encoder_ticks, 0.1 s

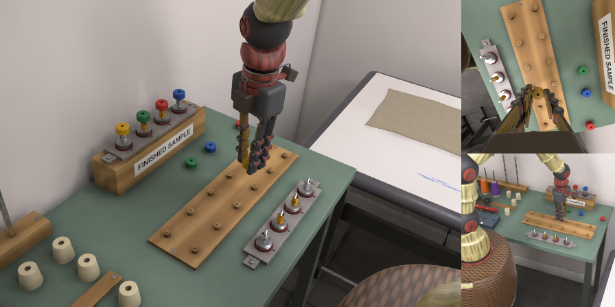R joints 30 12 37 96 -1 34 -108, 475 -263 91, 0 -1 -100, 98 -21 1, 26. Torso joints 253. Camera 147 349 623, 42 -68 -60, -82 -57 7
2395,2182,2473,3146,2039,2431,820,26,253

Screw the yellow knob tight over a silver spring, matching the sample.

2376,2116,2497,3227,2042,2397,546,20,253
